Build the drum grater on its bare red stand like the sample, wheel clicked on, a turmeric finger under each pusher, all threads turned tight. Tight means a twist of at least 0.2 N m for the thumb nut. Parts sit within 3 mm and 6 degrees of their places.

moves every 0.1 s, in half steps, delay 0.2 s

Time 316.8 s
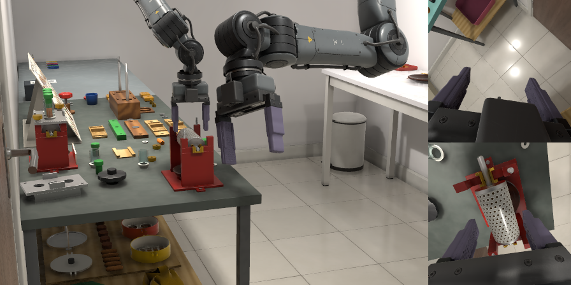C516 R483608682500600500599500513081e446512739 L517577506509588454428538558094e586542582

R401468471502544500500e476448495
R387480464500542500500e484460493
R383484464500542500500e488470494
R383486466500542500500
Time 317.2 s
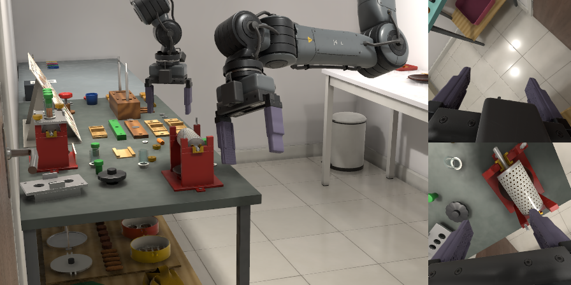C516 R466596677500600501598500480094e440501739 L517577506509588454428538558094e586542582

R383486464500540500500
R383486464500540502500
R385486464500542502500
R385486464500542500500
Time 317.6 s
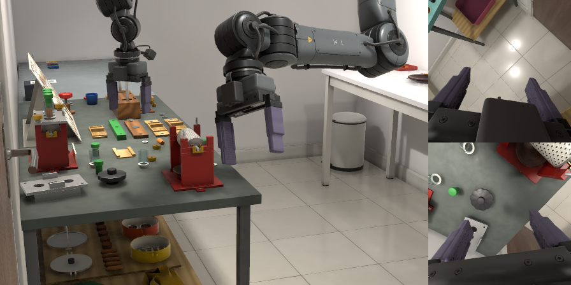C516 R440593669501600500587500451094e438497737 L517577506509588454428538558094e586542582

R385484464500542500500
R385484464500540502500e498484430
R387486466500540502500e503484420
R395488469500538502500e509482408
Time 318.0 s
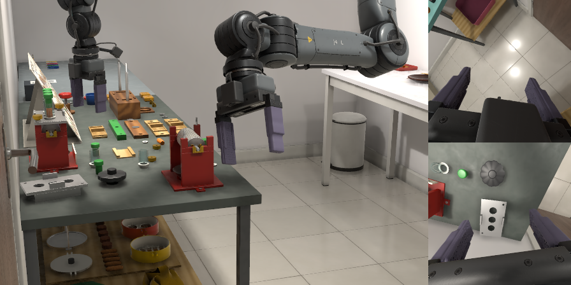C516 R415590661501600500567500426094e437495726 L517577506509588454428538558094e586542582

R419492477500528502500e513482414
R443494484500518502500
R472498493500510502500
R490498498
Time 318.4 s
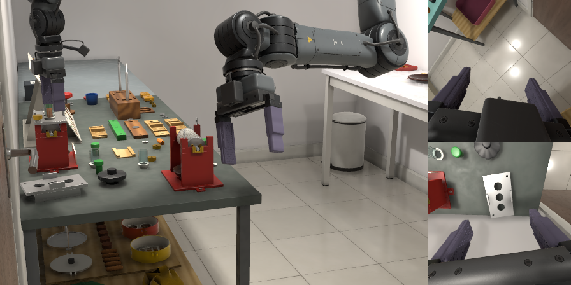C516 R395587655501600500547500412094e439491707 L517577506509588454428538558094e586542582

hold
hold
R500502500
R500508500 L500506500
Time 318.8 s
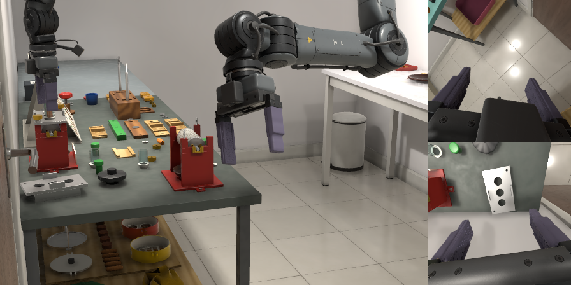C516 R393587654500600500545500411094e440491702 L517577506509588454428538558094e586542582

R500518500e500516500 L500516500e500518500
R500530500e498530504 L500530500e500532500
R502540502e500540502 L500540502e500542500
R500546500e502544498 L500548500e502540500
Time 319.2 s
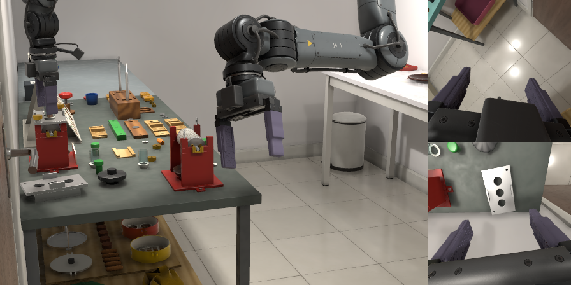C516 R393590654500600500545500411094e441492702 L517580506509588454428538558094e586543582

R500550500e504546494 L500550500e502542500
R500546500e502544498 L502544500e500542500
R500544500e500542500 L500542500e500542500
R500542498e500542500 L500542500e500542500
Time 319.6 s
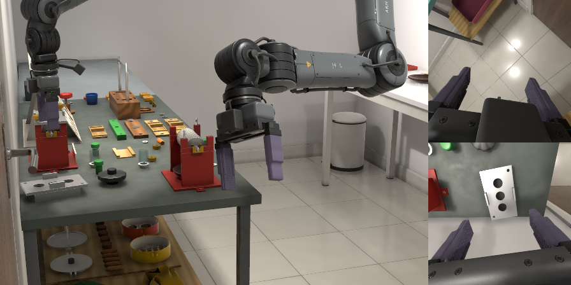C516 R393601654500600500545500411094e441502702 L517590506509588454428538558094e586552582

R500540498e500542500 L500542500e500542500
R500540500e500542500 L500542500e500542500
R500540500e500542500 L500542500e500542500
R500540500e500540502 L500540500e500542500
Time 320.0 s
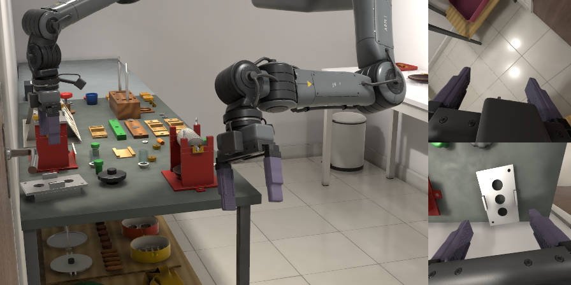C516 R393611654500600500545500411094e441514701 L517601506509588454428538558094e586564582

R500542500e500542500 L500542500e500542500
R500540500e500540502 L500540500e500542500
R500542500e500542500 L500540500e500542500
R500542500e500542500 L500542500e500542500
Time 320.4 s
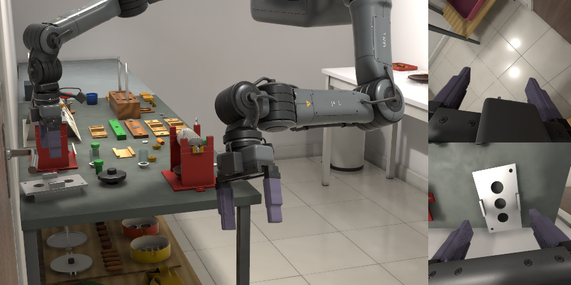C516 R393619654500600500545500411094e441520701 L517609506509588454428538558094e586571582

R500540500e500540500 L500540500e500542500
R500534500e496536504 L500534500e500542500
R500522500e494528508 L500522500e498536498
R500510500 L500510500
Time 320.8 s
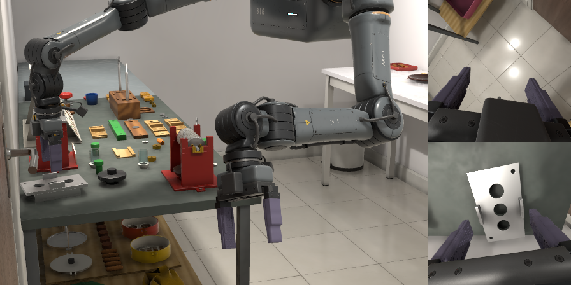C516 R393628654500600500545500411094e441530701 L517618506509588454428538558094e586580582

hold
hold
hold
hold
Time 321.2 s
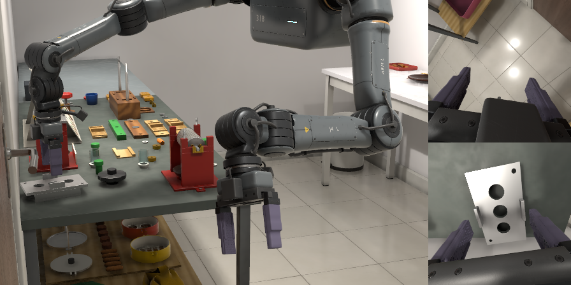C516 R393630654500600500545500411094e440533703 L517620506509588454428538558094e586585582

R500520500
R500536500
R504542498
R502536498
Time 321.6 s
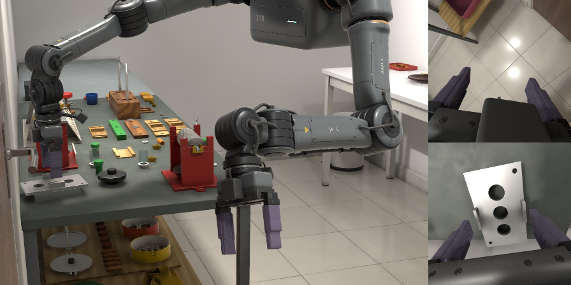C516 R393633654500600500545500411094e441534701 L517620506509588454428538558094e586585582

R500522500
hold
hold
R500500500500500500460
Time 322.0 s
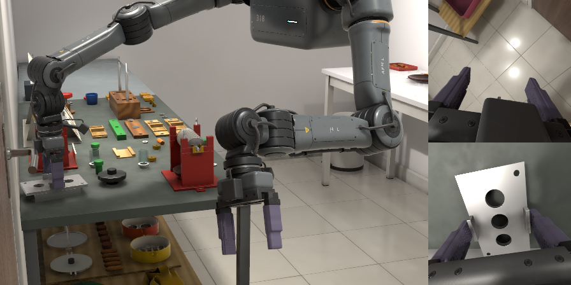C516 R393639654500600500545500411094e444538697 L517620506509588454428538558094e586585582

R500500500500500500460
R500500500500500500460
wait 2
R500500500500500500490
R500500500500500500490
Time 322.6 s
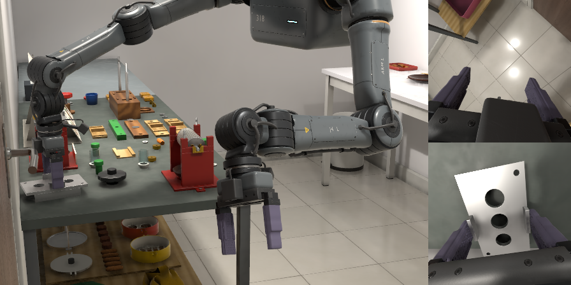C516 R393639654500600500545500411090e444538697 L517620506509588454428538558094e586585582

R500500500500500500490
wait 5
R500498500 L500498500
R500492500e502492496 L500490500e500490500
R498480500e502480496 L498480500e500478500
R498466498e502468498 L498468498e500468500
R498456498e498458504 L498460500e500462500
R500448500e494452510 L500452500e500458500
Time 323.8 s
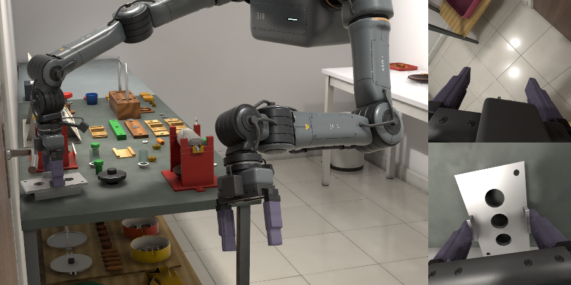C516 R393637654500600500545500411090e445536696 L517617506509588454428538558094e586582582

R500446500e492450512 L500448500e498458500
R500452500e496454506 L500454500e500460500
R498456500e500458500 L500458500e500460500
R500462500e502460498 L500464500e500460500
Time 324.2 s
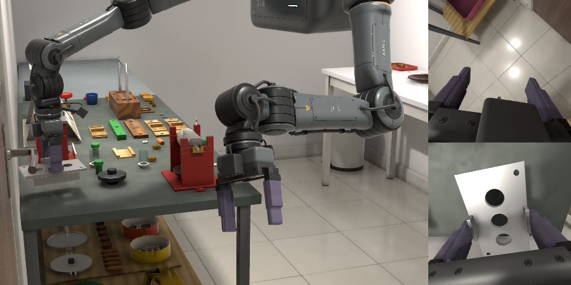C516 R393626654500600500545500411090e443527698 L517607506509588454428538558094e586574582

R500460500e500460500 L498462500e500460500
R500458500e500460502 L500458500e500460500
R498458500e500460500 L500460500e500460500
R498458500e500458500 L500460500e500460500
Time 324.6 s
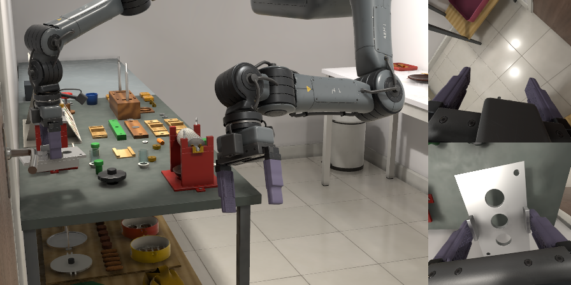C516 R393617654500600500545500411090e443518698 L517598506509588454428538558094e586565582

R500460500e500460498 L500462500e500460500
R500458500e500460500 L498460500e500458500
R500458500e500458500 L500460500e500458500
R498458500e500458500 L500460500e500458500
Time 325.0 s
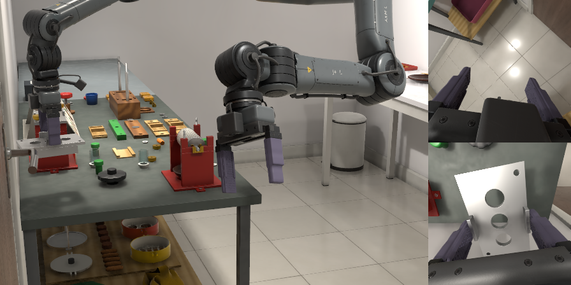C516 R393608654500600500545500411090e443509698 L517589506509588454428538558094e586556582

R500456500e500458500 L500458500e500460500
R500458500e500458500 L500458500e500458500
R500456500e500456500 L500458500e500458500
R500456500e500456500 L498458500e500458500
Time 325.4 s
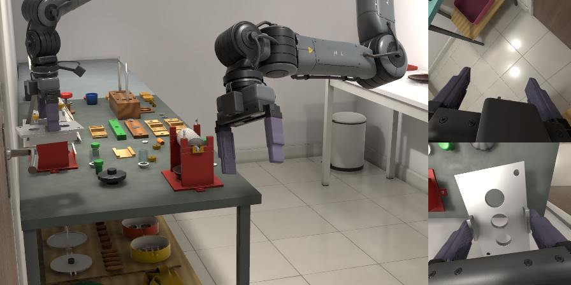C516 R393599654500600500545500411090e444500698 L517580506509588454428538558094e586547582

R498458500e500458498 L498460500e500458500
R498464500e504462494 L500466500e502458500
R500474498e508470490 L500476500e502464500
R502486498e506484492 L500486500e502478500
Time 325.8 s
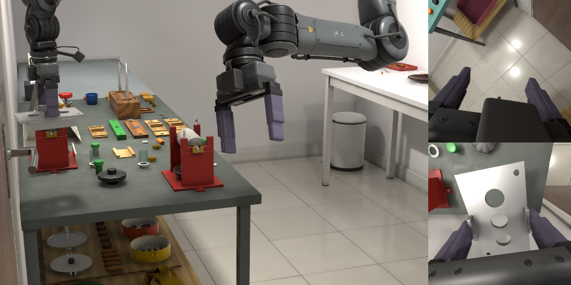C516 R393590654500600500545500411090e444490698 L517571506509588454428538558094e586537582

Re502496498
hold
hold
R498496500
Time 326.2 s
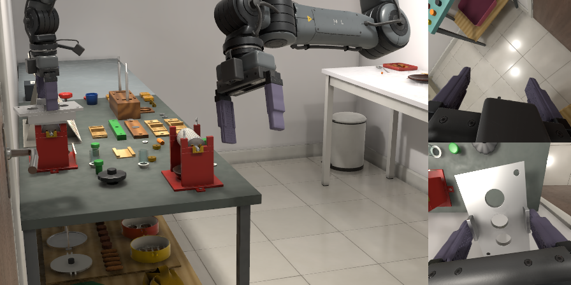C516 R393587654500600500545500411090e445487696 L517568506509588454428538558094e586532582

hold
R510500504500496500500
R532500509500488500500
R555502518500478500500
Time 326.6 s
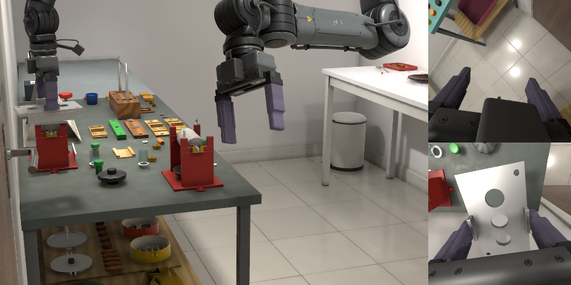C516 R393587654500600500545500411090e445487696 L517568506509588454428538558094e586532582

R575502524498470498500
R587502527498464498500
R603504531500458500500
R615506532500454500500
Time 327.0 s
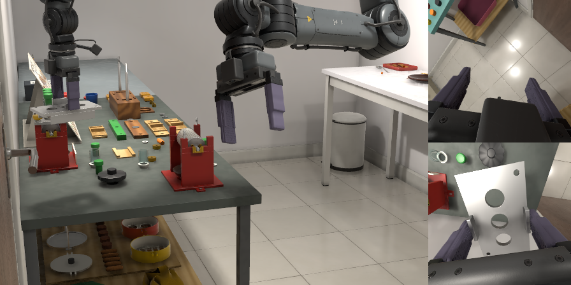C516 R409588659500600500564500423090e438487719 L517568506509588454428538558094e586532582

R621506534500452498500e498500560
R619506536500452498500e500498548
R619504536500452498500
R621506536500452498500
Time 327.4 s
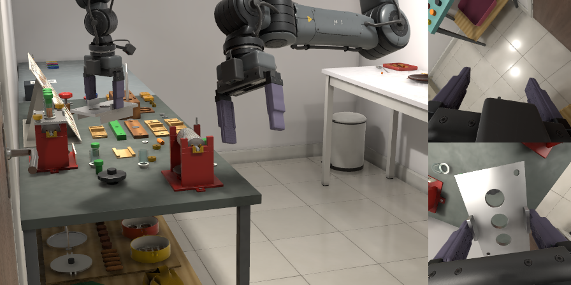C516 R431589666499600500584500446090e438487730 L517568506509588454428538558094e586532582

R619506536500452498500
R619506536500452500500
R617506534500452500500e506514502
R615508534502452500500e504516492
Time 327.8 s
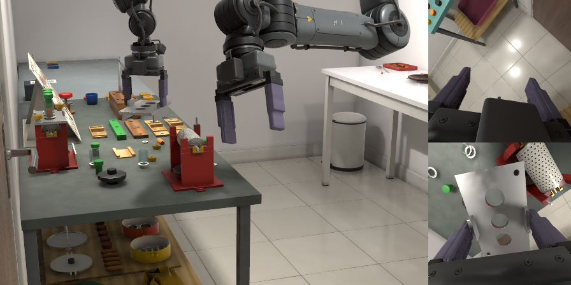C516 R457590674500600499598500480090e439489738 L517568506509588454428538558094e586533582

R595516529500456498500e512528492
R571530522500460498500e516536498
R540540515500468500500
R518540505500478500500
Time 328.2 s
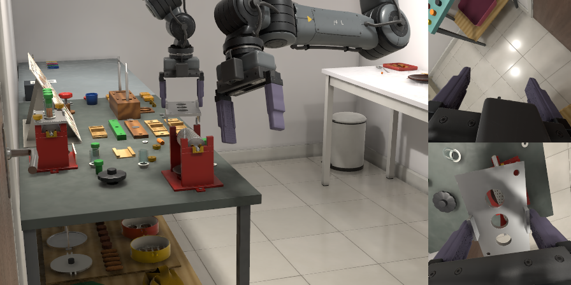C516 R480594681500600499599500515090e441494738 L517568506509588454428538558094e586533582

R504526502
R498508500500498500500
R498500500
R500498500500500500500
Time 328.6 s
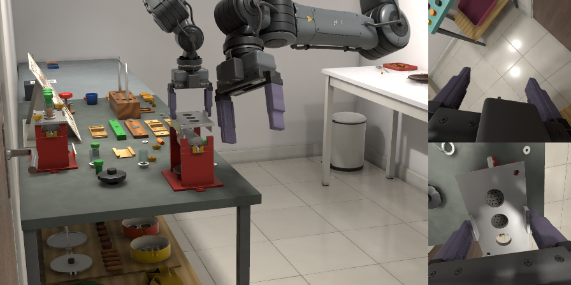C516 R484601682500600500596500528090e444499737 L517568506509588454428538558094e586533582

hold
R500502500
R500506500502500500500
R500508500
R500508498
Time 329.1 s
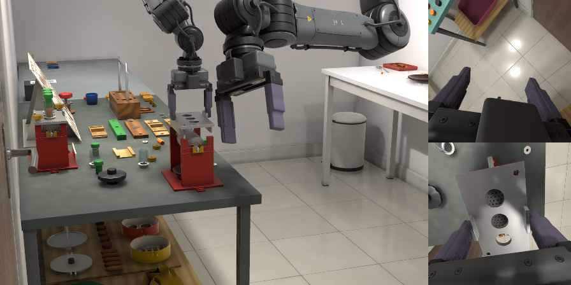C516 R484602682500600500596500528090e444500737 L517568506509588454428538558094e586533582

R500510500 L500500500
R500510500
R500508500
R500508500
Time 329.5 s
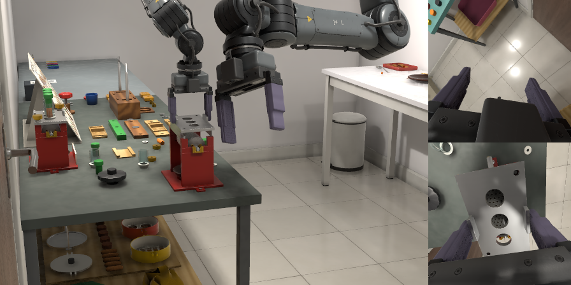C516 R484604682500600501596500528090e444501736 L517568506509588454428538558094e586533582

R500510500
R500510500
R500510500
R500510500
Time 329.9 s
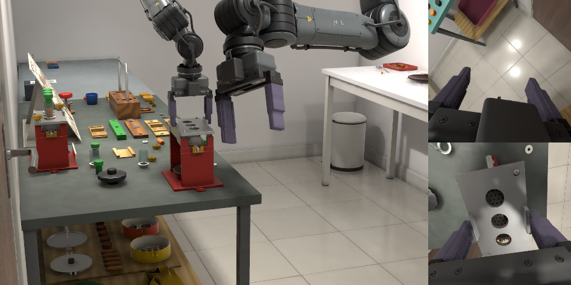C516 R484606682500600501596500528090e445502736 L517568506509588454428538558094e586533582

R498506500
R498502500
hold
hold
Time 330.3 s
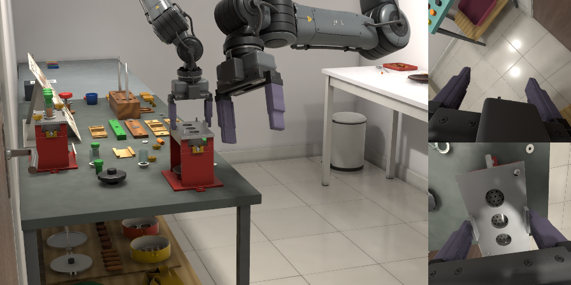C516 R484608682500600500596500528090e446503736 L517568506509588454428538558094e586533582

R500500500500498502510
hold
R500500500500500500500
hold
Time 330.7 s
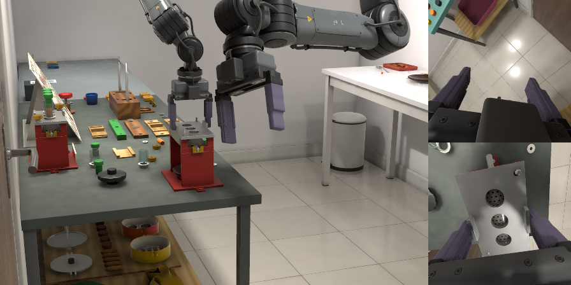C516 R484608682500600500596500529090e446503736 L517568506509588454428538558094e586533582

hold
hold
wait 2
R500474500500506500460
R502450506500516500460
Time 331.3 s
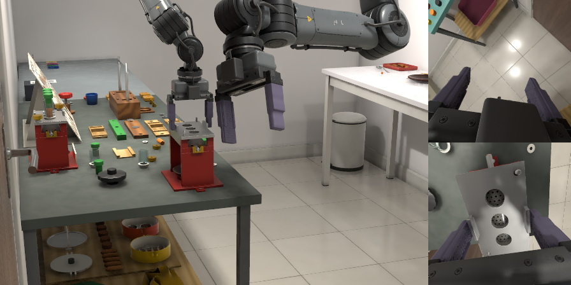C516 R484608682500600500596500529094e446503736 L517568506509588454428538558094e586533582

R511444526500526500460
R526454553500534500500e497482544
R539490581500538500460e510494568
R545528599500536500460e527506587
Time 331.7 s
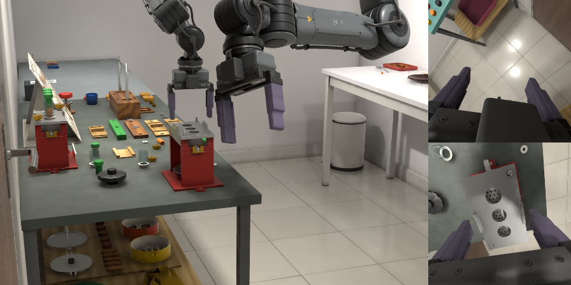C516 R485600684500600500598500518088e444500739 L517567506509588454428538558094e586533582

R551548606500534498500e537506599
R549554601500534498500e539502593
R534576573500536500500e538516557
R519602543500536500500e533534517
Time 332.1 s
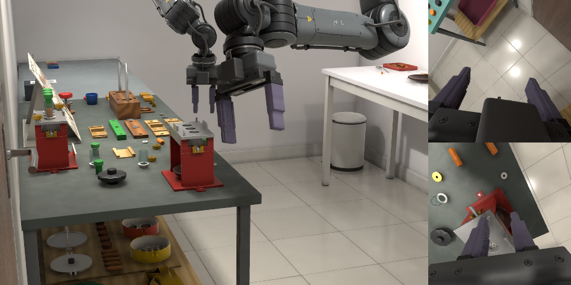C516 R494603704500600500600500490033e449500757 L517568506509588454428538558094e586533582

R509614518498534500500e530550487
R502610502498530500500e529556473
R500586498498522500500e525546475
R500556498500516500500e517530481
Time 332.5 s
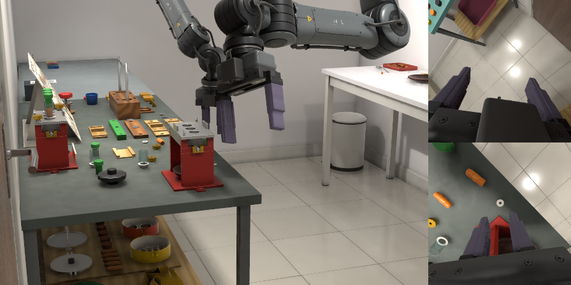C516 R499624715500600500593500464033e456507763 L517568506509588454428538558094e586532582

R498528500
R500508500500502500500
hold
hold
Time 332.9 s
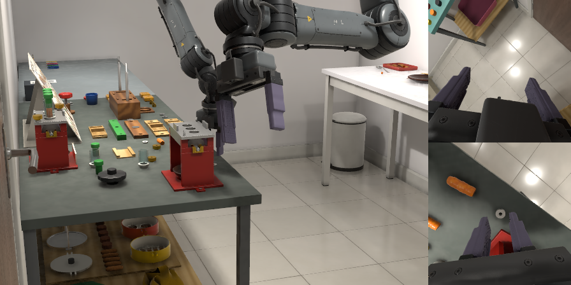C516 R500638715500600500588500453033e461514758 L517568506509588454428538558094e586532582

R500518498
R500536496
R502540496
R502534498
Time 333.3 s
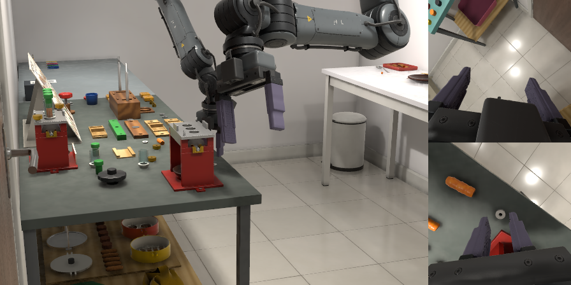C516 R499639715500600500588500452033e461515758 L517568506509588454428538558094e586532582

R500520500
hold
hold
R500500500500500500467
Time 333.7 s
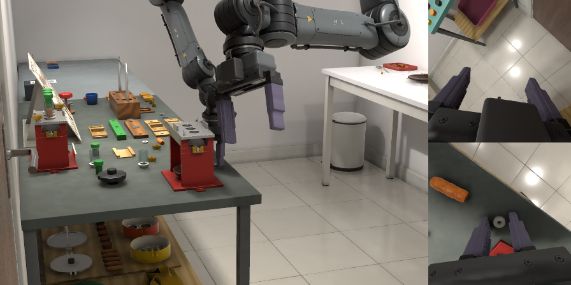C516 R500646714500600500588500453033e464519755 L517568506509588454428538558094e586532582

R500500500
hold
hold
hold
hold
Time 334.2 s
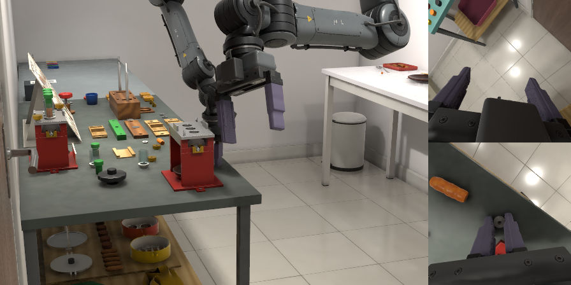C516 R500646714500600500588500453018e464519755 L517568506509588454428538558094e586532582

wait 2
R500480500500498500500
R500454500500494500500e480474515
R498428502500490500500e471460525
R498408500500488500500e469450533
